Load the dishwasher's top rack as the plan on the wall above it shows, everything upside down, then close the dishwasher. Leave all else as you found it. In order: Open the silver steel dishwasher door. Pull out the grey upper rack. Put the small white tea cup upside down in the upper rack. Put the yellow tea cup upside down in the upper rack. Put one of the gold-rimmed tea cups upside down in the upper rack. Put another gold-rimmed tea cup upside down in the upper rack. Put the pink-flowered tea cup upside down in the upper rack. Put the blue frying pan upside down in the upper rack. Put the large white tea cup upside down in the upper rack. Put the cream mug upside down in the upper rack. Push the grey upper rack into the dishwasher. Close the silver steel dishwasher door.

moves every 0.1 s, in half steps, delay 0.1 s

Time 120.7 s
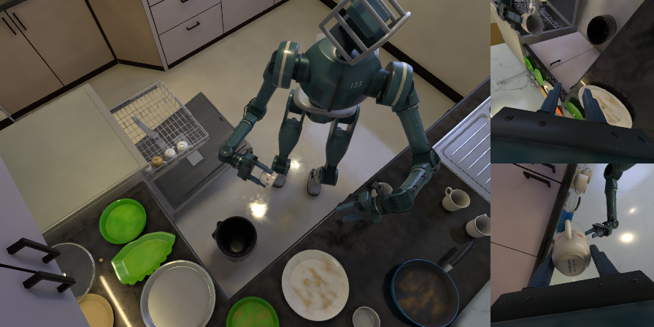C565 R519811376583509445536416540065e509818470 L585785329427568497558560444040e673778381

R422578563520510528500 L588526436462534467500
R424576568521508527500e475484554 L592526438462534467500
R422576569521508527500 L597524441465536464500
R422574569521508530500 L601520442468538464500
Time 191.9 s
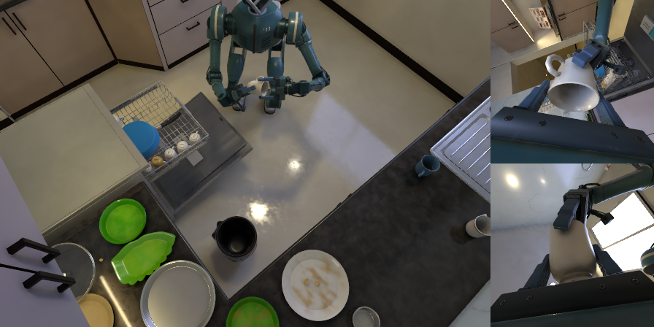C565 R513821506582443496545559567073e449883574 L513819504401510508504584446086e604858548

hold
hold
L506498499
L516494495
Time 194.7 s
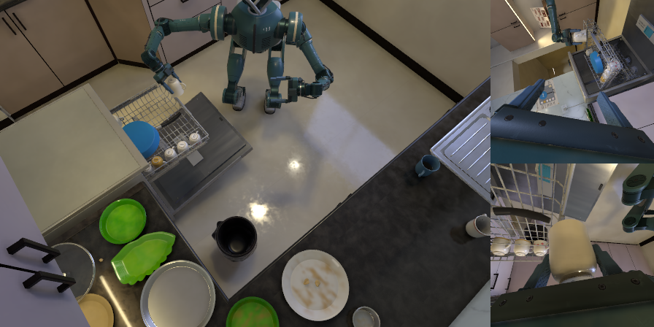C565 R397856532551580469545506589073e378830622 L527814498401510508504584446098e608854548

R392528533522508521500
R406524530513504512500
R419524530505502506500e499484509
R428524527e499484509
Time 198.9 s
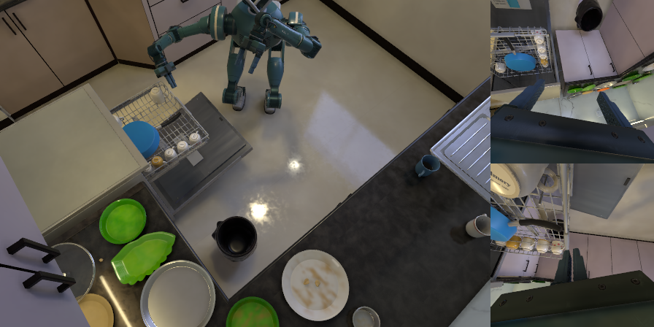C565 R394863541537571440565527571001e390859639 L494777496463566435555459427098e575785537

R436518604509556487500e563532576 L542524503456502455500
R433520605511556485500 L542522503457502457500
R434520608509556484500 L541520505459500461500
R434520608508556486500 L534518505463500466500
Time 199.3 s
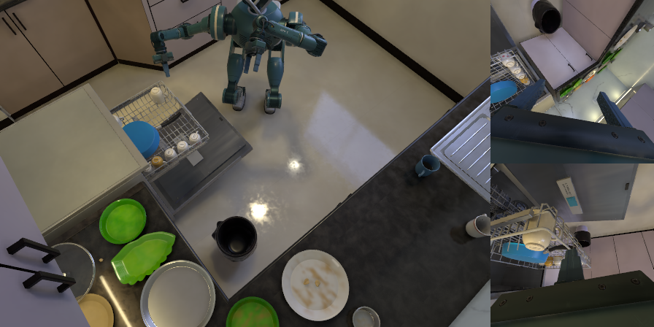C565 R381866564515573434590518540000e404867655 L502782497481550415536423447098e583784539

R434518608508556486500 L522512504474502474500
R434518608509556484500 L514508501486500485500
R436520604508554486500 L507502500495500494500
R442520596507550488500
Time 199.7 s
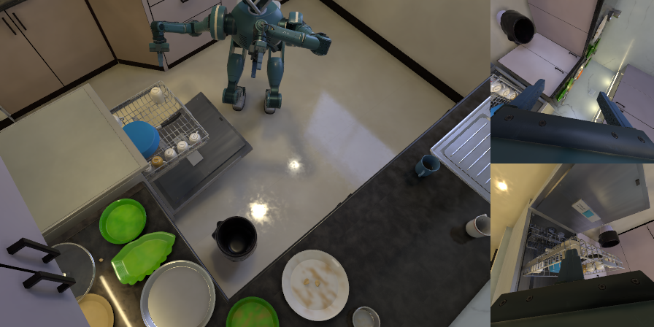C565 R367869588495576436600507501000e416870664 L508785497488534407519409464098e587784540

R456514574505538489500 L499500502500500500500
R470510548505526494500
R485506524502514497500 L500502500
hold
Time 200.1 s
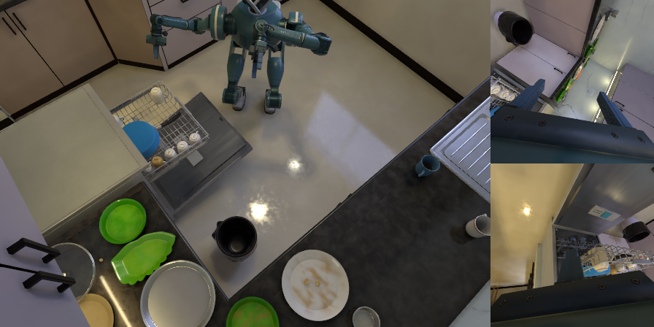C565 R357872605482580442596500471000e421870669 L508785497489533406518408465098e587784540

hold
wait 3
R500500497
hold
hold
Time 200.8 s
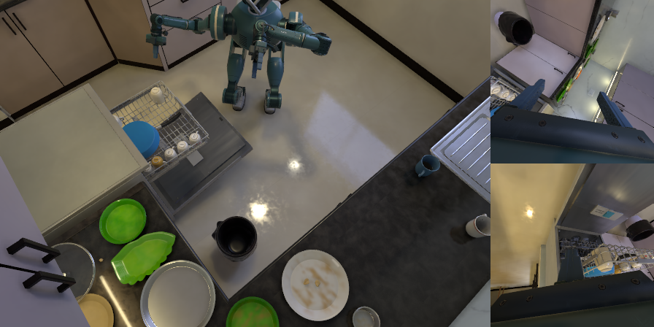C565 R357873605482580443595500470000e421870669 L508785497489534406518408465098e587784540

hold
B501501500
B502502499
B503505497
B504507495
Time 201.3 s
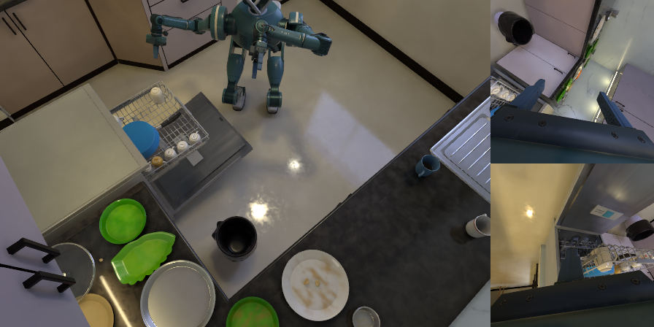C565 R357873604482580443595500470000e422870668 L508785496488534407518408465098e588784539

B506510494
B508512493
B510515492
B511517490
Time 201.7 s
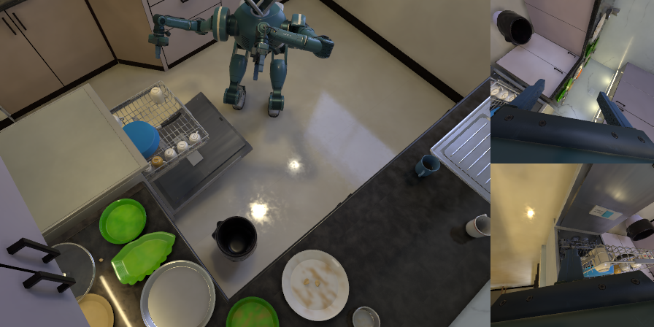C565 R361873604481580443595500468000e427870666 L510785493486534407518408464098e591784533

B513520488
B514521487
B515523486
B517525485
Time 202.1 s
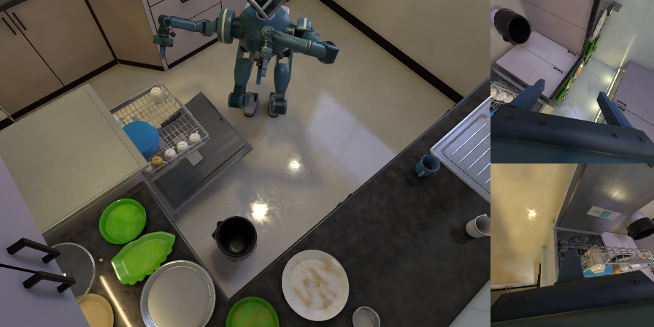C565 R368873603479580444594500465000e434870664 L513785487483534407517408464098e594784526

B518528484
B520530483
B520531482
B522532480
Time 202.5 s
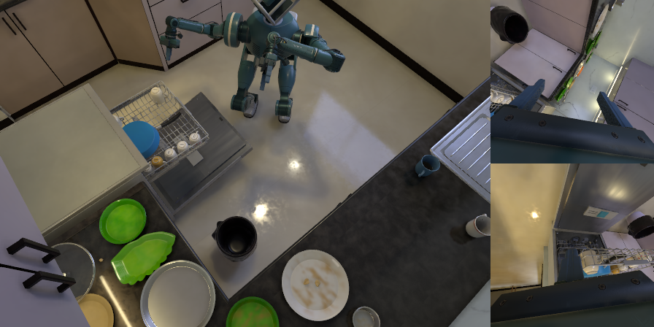C565 R378873601476580445592500460000e447870658 L517785478479534408515408463098e600784514

B523534479
B523535479
B524536479
B525538478
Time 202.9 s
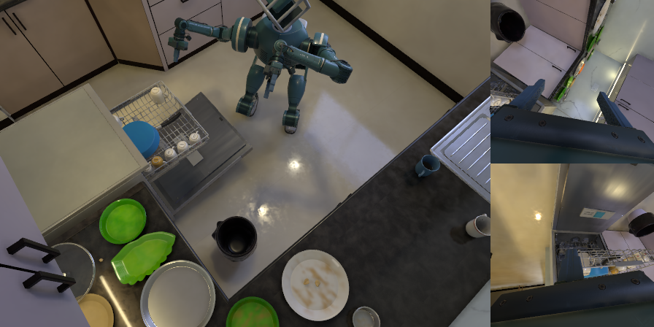C565 R390873597473580446589500455000e462870651 L521785466473534410512408462098e606784497

B526539477
B526539476
B527539476
B527540476
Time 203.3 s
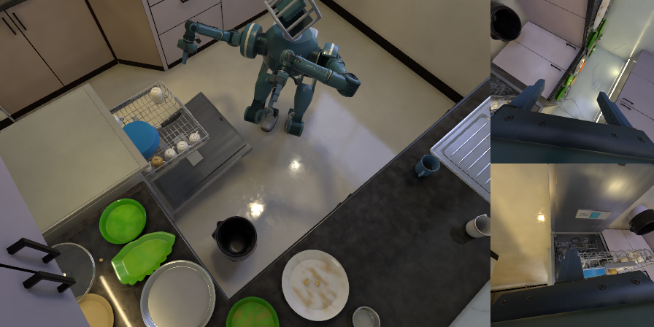C565 R403873593469580448586500449000e478870641 L525785453467534412510408461098e612784478

B527541476
B527541476
B527540476
B527540476
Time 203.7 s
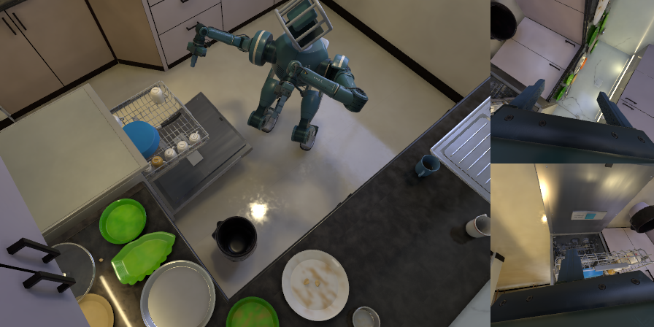C565 R418873586465580451581500442000e499870627 L529785437460534415507408461098e618784453

B527540476
B527540476
B526539477
B525538477
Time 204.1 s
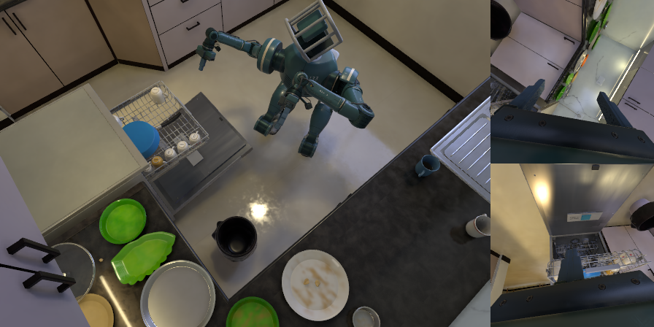C565 R430873580462580453578500437000e511870618 L531785424455534417504408460098e620784437

B525537478
B524536478
B524535479
B523534480
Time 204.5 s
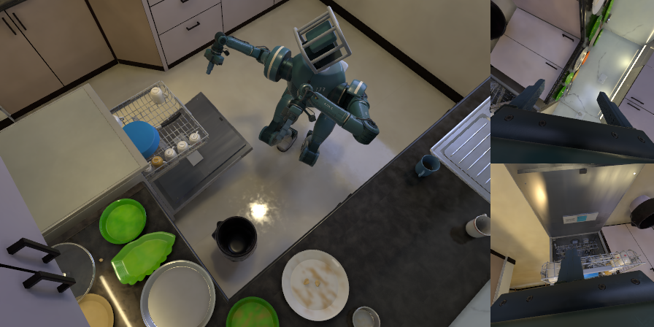C565 R442873573459580456573500431000e528870602 L532785410449534421501408460098e622784413

B522533481
B520531482
B519529482
B518527483
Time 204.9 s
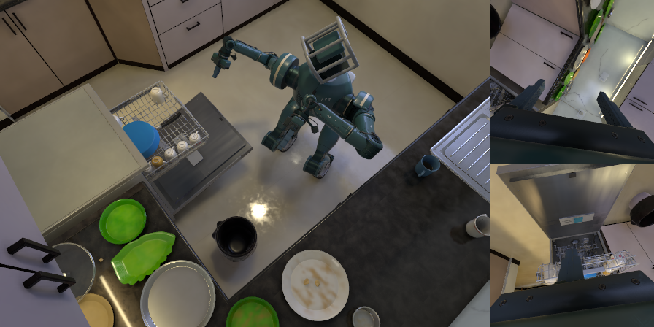C565 R450873567456580458569500428000e536870593 L532785400445534423499408460098e622784401

B516525485
B515523487
B514521488
B513519489
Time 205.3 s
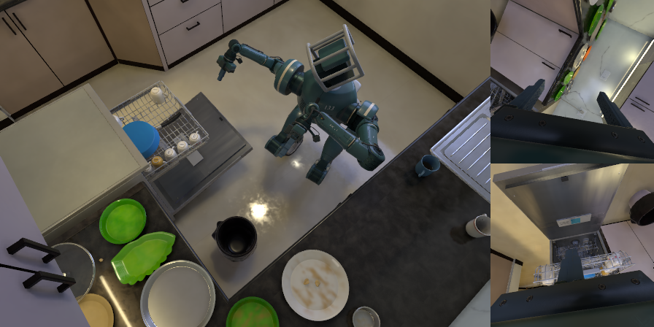C565 R458873561455580460566500425000e545870584 L532785391442534426498408460098e622784388

B511517490
B509514491
B507512493
B506509494
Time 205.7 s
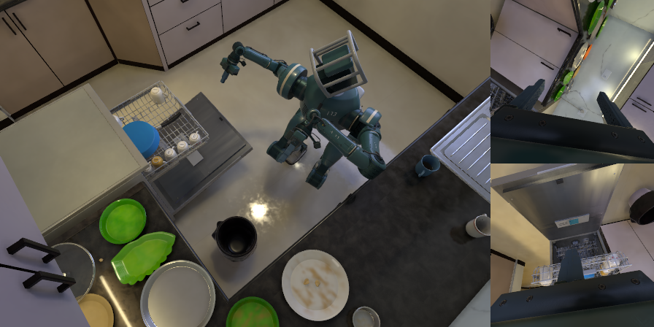C565 R462873558454580461564500423000e550870577 L531785385440534428496408460098e621784379

B505507496
B503505497
hold
hold
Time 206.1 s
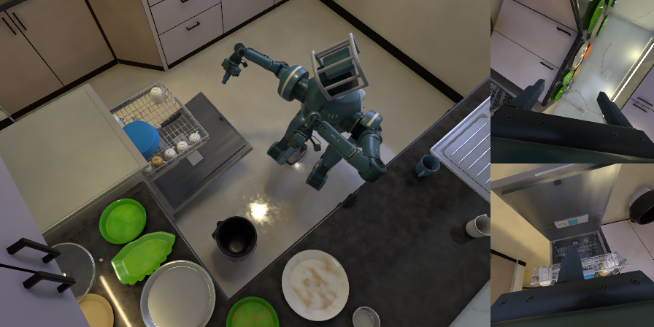C565 R464873556453580462563500422000e552870574 L531785383439534428496408460098e621784375

hold
hold
hold
B506500500
B518499499
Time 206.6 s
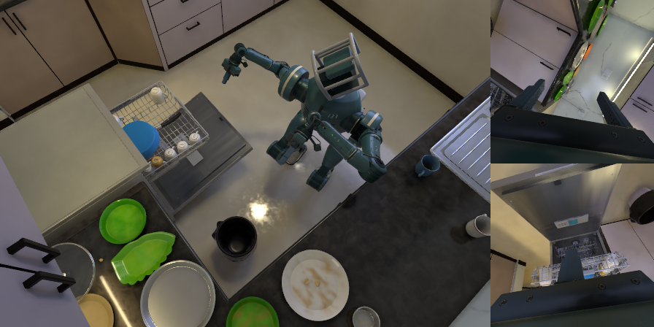C565 R464873556453580462563500422000e553870574 L531785383439534428496408460098e621784375

B532499498
B545498497
B554498497
B561498497
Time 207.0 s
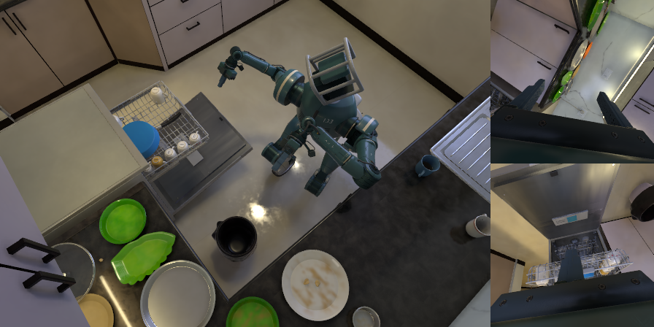C565 R456872548453580462563500422000e545870566 L523785375439533429496408461098e612784366

B563498496
B562497496
B559497497
B552498497
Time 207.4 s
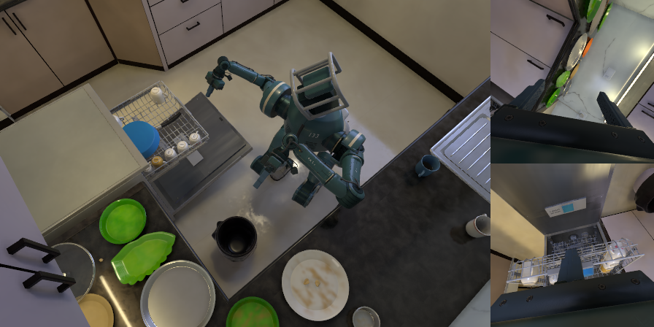C565 R437873528453580463562500421000e524870543 L501785354438534429495408460098e588784342

B542499497
B530499498
B516499499
hold
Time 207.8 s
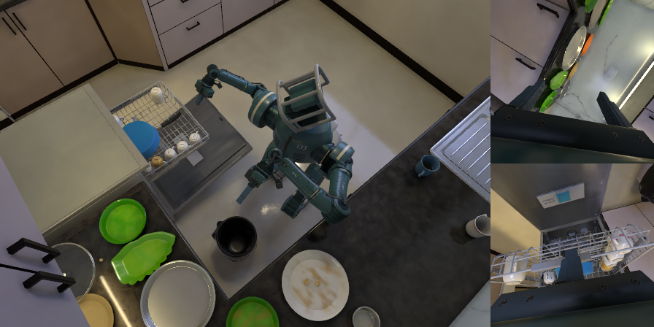C565 R426873517452580463561500421000e515870533 L489785342437534430495408460098e578784332

hold
hold
hold
hold
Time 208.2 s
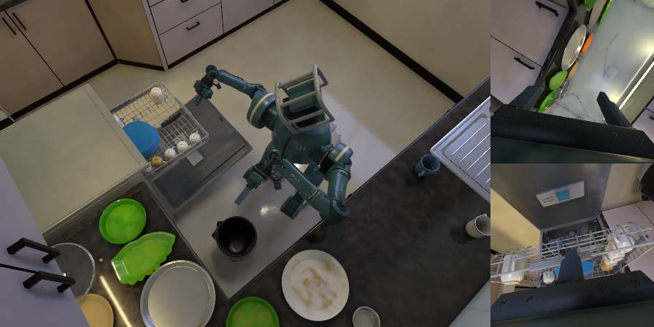C565 R426873517452580463561500421000e515870533 L489785343437534430495408461098e578784332

R496502496
R490504492
R482508486
R476512481
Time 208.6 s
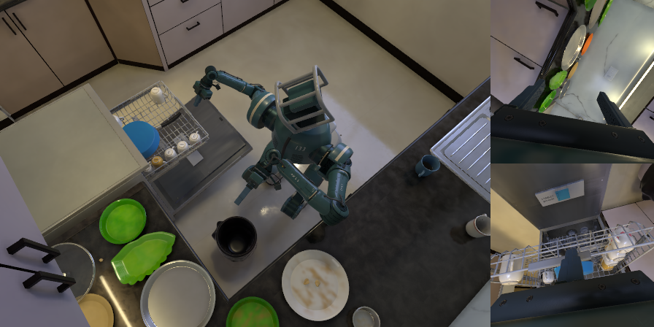C565 R424873516452580463561500421000e514870533 L489785343437534430495408461098e578784332

R472512477498500502500
R470512477498502502500
R469514475
R467512473500502502500
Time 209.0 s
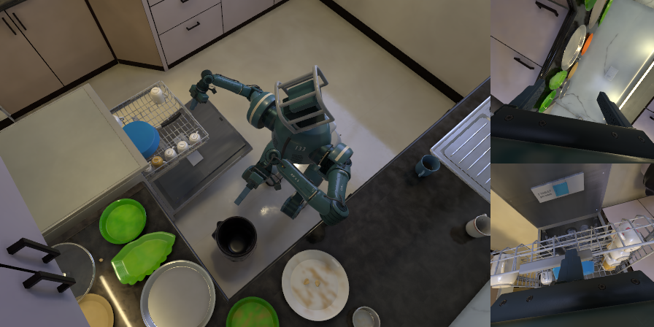C565 R417876511451579463561500420000e509871532 L489785343437534430495408461098e578784332

R461508469498502506500
R453508461494502508500
R445506455494504508500
R439504451494506510500
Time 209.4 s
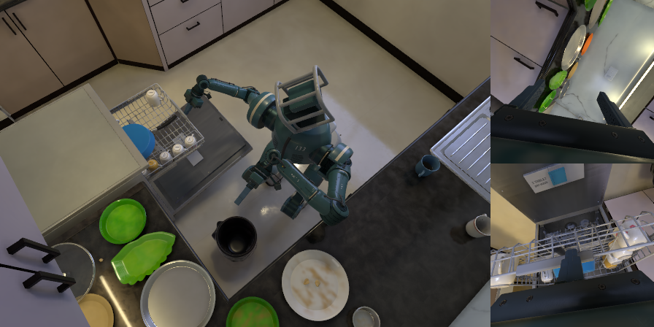C565 R410877505448576461559500420000e505872530 L489785343437534430495408461098e578784332

R433502447492506512500
R429502444492506512500
R427500442492506512500
R425500442492508514500
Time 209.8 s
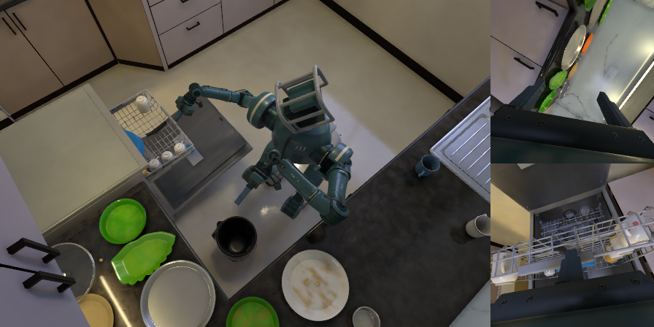C565 R395878493440569460556501417000e496874526 L489785343437534430495408461098e578784332

R427498442492508514500
R427498442490506514500
R427498442490506514500
R425498442492506514500
